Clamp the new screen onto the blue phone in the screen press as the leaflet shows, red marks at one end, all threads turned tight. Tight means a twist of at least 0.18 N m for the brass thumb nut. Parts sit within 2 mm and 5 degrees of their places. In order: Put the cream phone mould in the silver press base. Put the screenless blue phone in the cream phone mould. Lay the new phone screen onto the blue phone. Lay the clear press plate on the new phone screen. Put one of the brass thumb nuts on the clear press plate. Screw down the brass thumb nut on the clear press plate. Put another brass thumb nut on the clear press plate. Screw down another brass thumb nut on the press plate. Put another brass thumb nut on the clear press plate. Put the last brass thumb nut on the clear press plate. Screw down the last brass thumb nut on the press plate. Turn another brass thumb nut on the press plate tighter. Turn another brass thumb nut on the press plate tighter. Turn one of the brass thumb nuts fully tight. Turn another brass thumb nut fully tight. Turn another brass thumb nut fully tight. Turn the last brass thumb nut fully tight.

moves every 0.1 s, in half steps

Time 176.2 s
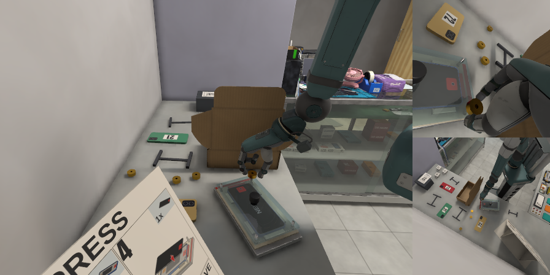C528 R533596383500600499405500532017t514525625i516568626m507545569e581458371

Rt486504500i514495500
Rt486507500i513493500
Rt492508499i506492499
Rt502510499i499491498
Rt508512499i494488497
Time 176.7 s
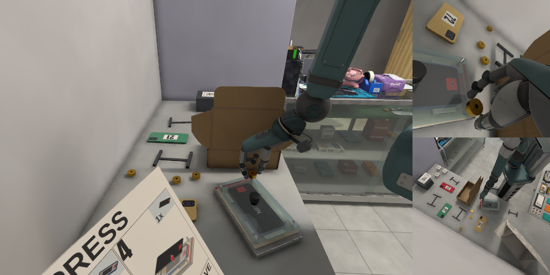C528 R533596383500600499405500532004t499533624i530560625m507545569e581458371

Rt509511499i493489497
Rt509506500i495492498
Rt509506499i495492497
Rt510506499i495492497
Rt511506498i494493497
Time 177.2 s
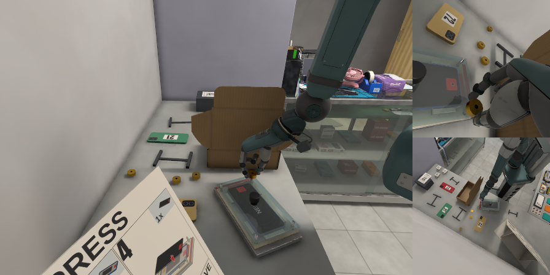C528 R533596383500600499405500532003t503534625i527559626m507545569e582458371

Rt512507497i493492496
Rt512508497i493492496
Rt511509497i494491496
Rt510511497i496490497
Ri498489497
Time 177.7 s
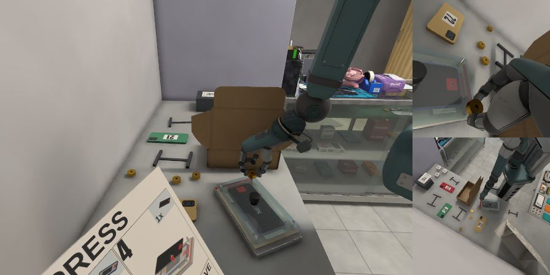C528 R533596383500600499405500532010t512529624i517564625m507545569e581458371

Rt503497500i498503500
Rt501494500i499505500
Rt498495500i501504500
Rt493498500i507502500
Rt487503500i512497500
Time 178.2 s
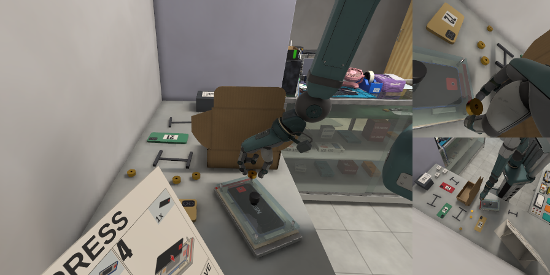C528 R533596383500600499405500532017t513524625i517568626m507545569e581458371

Rt485507500i514494500
Rt490508500i510492500
Rt498509499i502491499
Rt506511499i496489498
Rt509512499i493488497
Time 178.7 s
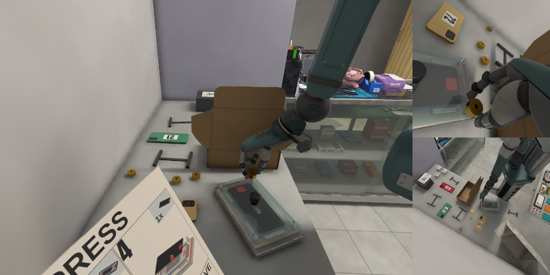C528 R533596383500600499405500532002t501535624i530559625m507545569e581458371

Rt509506500i494491498
Rt509506499
Rt510506499i495492497
Rt511506498i494492496
Rt511506498i493493496
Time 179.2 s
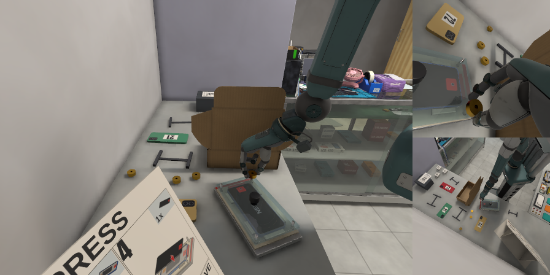C528 R533596383500600499405500532004t504533624i526560626m507545569e582458371

Rt512507497i493492496
Rt512509497i494491496
Rt511510497i495490496
hold
Rt503498500i497501500
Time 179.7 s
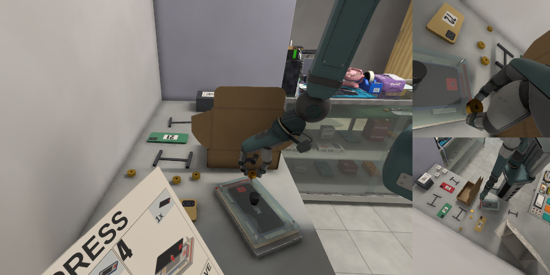C528 R533596383500600499405500532010t514529624i516564625m507545569e581458371

Rt501495500i499504500
Rt500495500i500505500
Rt496497500i505503500
Rt489501500i510499500
Rt485505500i514495500
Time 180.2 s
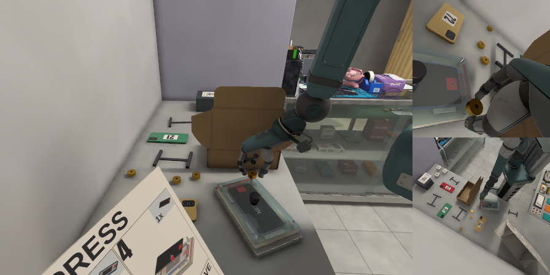C528 R533596383500600499405500532017t513524625i518569626m507545569e581458371

Rt486508500i512493500
Rt495509499i506492499
Rt503511499i498490498
Rt509512499i493488497
Rt511507500
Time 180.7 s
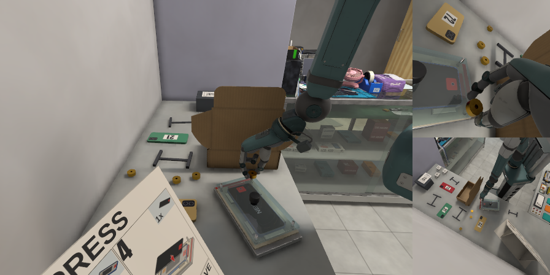C528 R533596383500600499405500532001t501535624i529558625m507545569e581458371

hold
Rt509506499i495492497
Rt510506498i494492497
Rt511506498i494492497
Rt512507497i494492496
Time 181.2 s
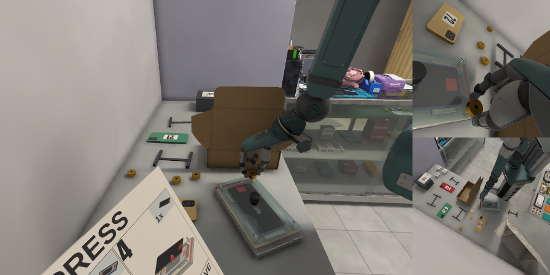C528 R533596383500600499405500532005t504533624i525560626m507545569e581458371

Rt512508497i494491496
Rt511510497i494491496
Rt510511497
Rt504499500i496501500
Rt502496500i498503500
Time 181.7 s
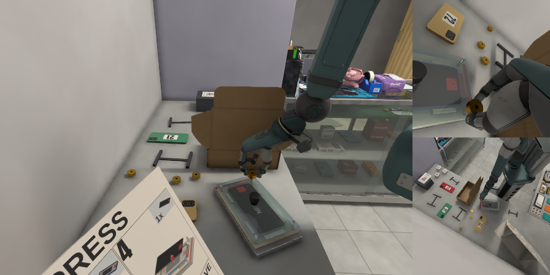C528 R533596383500600499405500532010t515529625i516564625m507545569e581458371

Rt500495500i499505500
Rt498496500i503503500
Rt492499500i508501500
Rt487503500i513496500
Rt485507500i513493500
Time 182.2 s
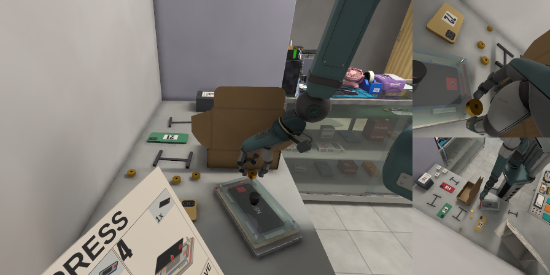C528 R533596383500600499405500532016t508525625i523567626m507545569e581458371

Rt491508500i508492500
Rt500510500i501491499
Rt507512499i495489497
Rt509512498i493488496
Rt509506499i494492497
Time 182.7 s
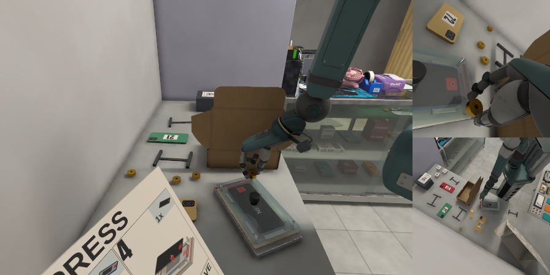C528 R533596383500600499405500532001t502535625i529558625m507545569e581458371

Rt509505499
Rt510505499i495492497
Rt510506498i494493497
R502500501t511507498i493492497
Rt512508497i494492496
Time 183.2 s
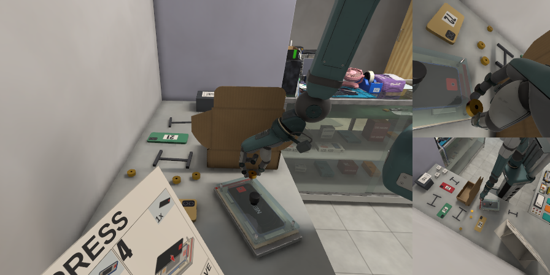C528 R533596383500600499405500532006t505532624i524561626m507545569e581458371

Rt511509497i494491496
R502500501t510511497
Rt508511497i497489497
Rt503498500i498502500
Rt501495500i499505500
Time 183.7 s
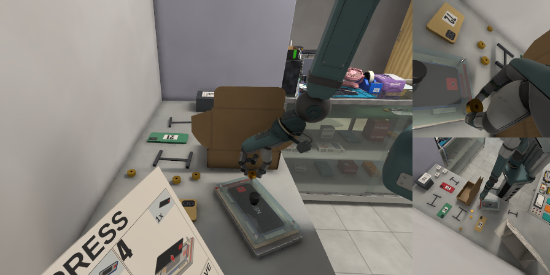C528 R533596383500600499405500532011t515529625i515565625m507545569e581458371

Rt499495500i501505500
Rt494497500i506502500
Rt488501500i511498500
Rt485506500i514494500
Rt489508500i511492500
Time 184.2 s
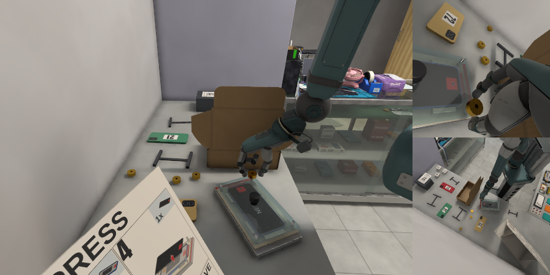C528 R533596383500600499405500532014t504526625i526566626m507545569e581458371

Rt496509499i504492499
Rt505511499i497489498
Rt509512499i493488497
Rt510507500i494491498
hold
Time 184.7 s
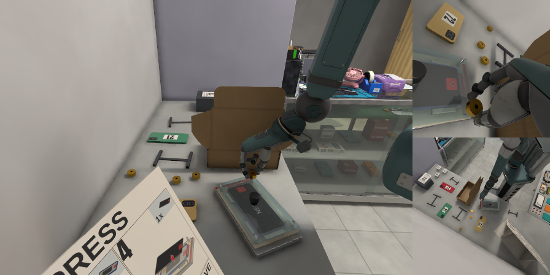C528 R533596383500600499405500532001t502535625i529558626m507545569e581458371

Rt509506499i494492497
Rt510506498i494492496
Rt511506498i493492496
Rt512507497i494492496
Rt512509497i494491496
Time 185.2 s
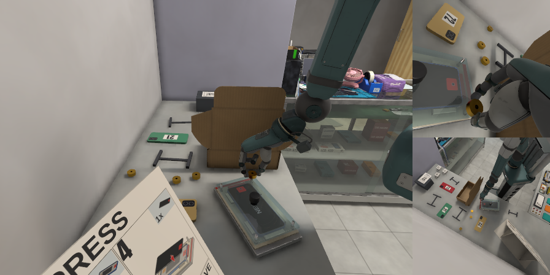C528 R533596383500600499405500532007t507531624i522562626m507545569e581458371

Rt511510497i495490497
Rt509511497
Rt504499500i497501500
Rt501496500i498503500
Rt500494500i499505500
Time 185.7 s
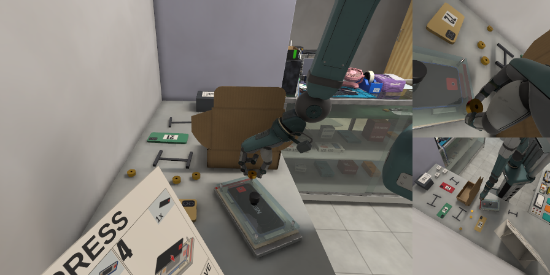C528 R533596383500600499405500532012t515528625i515566626m507545569e581458371

Rt497496500i503503500
Rt491499500i509500500
Rt486505500i514495500
Rt486508499i513493499
Rt493509499i507492499
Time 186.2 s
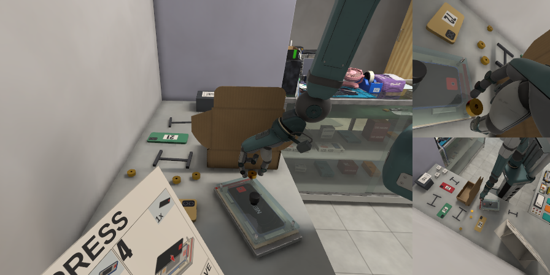C528 R533596383500600499405500532012t501528625i529564626m507545569e581458371

Rt501510499i499491498
Rt508511499i494488497
Rt509511499i493489497
Rt509506500i495492498
Rt509506499i495492497
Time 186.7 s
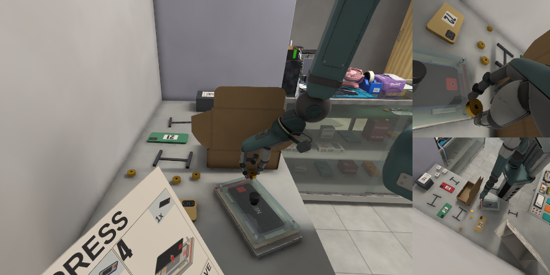C528 R533596383500600499405500532001t502535624i528559625m507545569e581458371

Rt510506499i495492497
Rt511506498i494492496
Rt512506498i493492497
Rt512508497i493492496
Rt512509497i494491496
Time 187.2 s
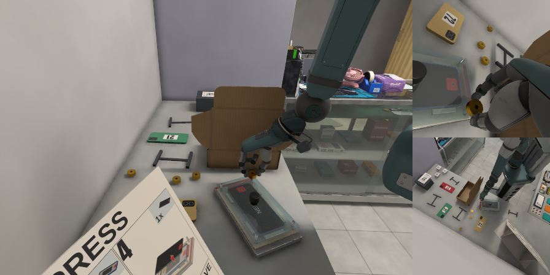C528 R533596383500600499405500532008t508530624i521563626m507545569e581458371

hold
Rt508511497i498489497
Rt502497500i498502500
Rt501494500i499505500
Rt498495500i501504500
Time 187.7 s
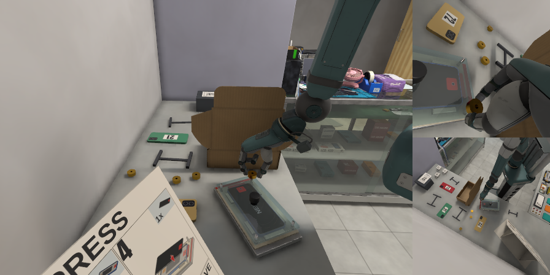C528 R533596383500600499405500532012t515528624i515565625m507545569e581458371

Rt493498500i506502500
Rt487503500i512497500
Rt485507500i514494500
Rt490508500i510492500
Rt498509500i502491499
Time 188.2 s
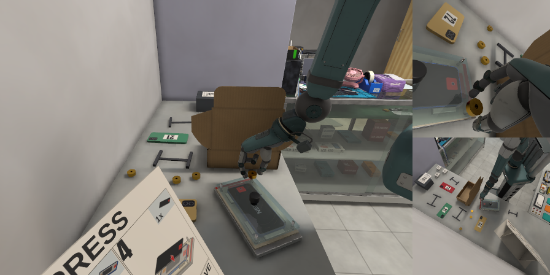C528 R533596383500600499405500532011t500528625i529564626m507545569e581458371

Rt506511499i496489498
Rt510512499i494488497
Rt510506499i494491497
hold
Rt510505499i494493497
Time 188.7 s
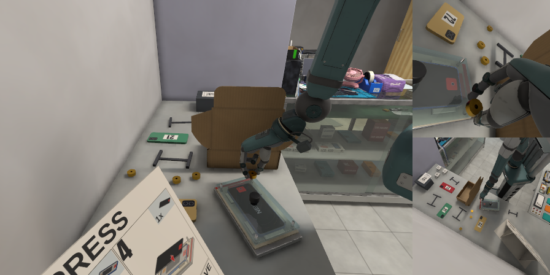C528 R533596383500600499405500532001t502535624i528558626m507545569e581458371

Rt511506498i494493496
Rt511507498i493493496
Rt512508497i494492496
Rt511509497i494491497
Rt510510497i495490497
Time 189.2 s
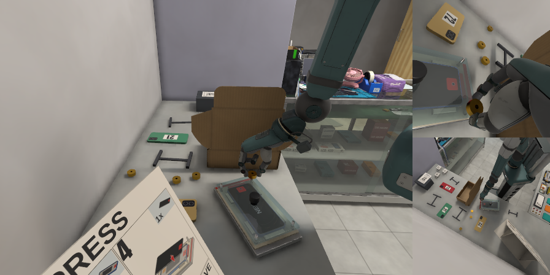C528 R533596383500600499405500532008t509530624i521563625m507545569e581458371

Rt509511497
Rt503498500i497501500
Rt501495500i499504500
Rt500495500i501505500
Rt496497500i505503500
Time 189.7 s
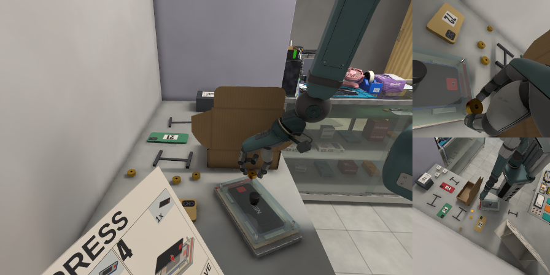C528 R533596383500600499405500532015t515526624i515567625m507545569e581458371

Rt489501500i510499500
Rt485505500i514494500
Rt486507500i512493500
Rt494508499i505492499
Rt504511499i498490498
